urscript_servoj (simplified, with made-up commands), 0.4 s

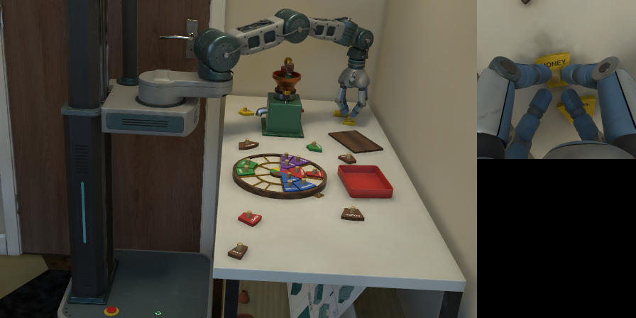R joints -3 -25 69 39 0 72 -91, 706 259 47, 0 0 -100, -48 88 0, 24, tips 0 -21 157, 21 0 157, 0 21 157, -21 0 157. Torso joints 590. Base. Camera 250 -1911 783, 3 92 -40, 100 -1 6
servoj([-0.0493, -0.4305, 1.2027, 0.6816, -0.0028, 1.2548, -1.5913])
rq_move(217)
set_thumb([0.000, -0.021, 0.157])
set_index([0.021, 0.000, 0.157])
set_middle([0.000, 0.021, 0.157])
set_ring([-0.021, 0.000, 0.157])
set_torso([0.590])
set_base([0.000, 0.000, 0.0000])

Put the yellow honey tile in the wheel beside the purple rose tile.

servoj([-0.0557, -0.4204, 1.2350, 0.6754, -0.0029, 1.2284, -1.5948])
rq_move(233)
set_thumb([0.000, -0.015, 0.157])
set_index([0.017, 0.000, 0.157])
set_middle([0.000, 0.017, 0.157])
set_ring([-0.017, 0.000, 0.157])
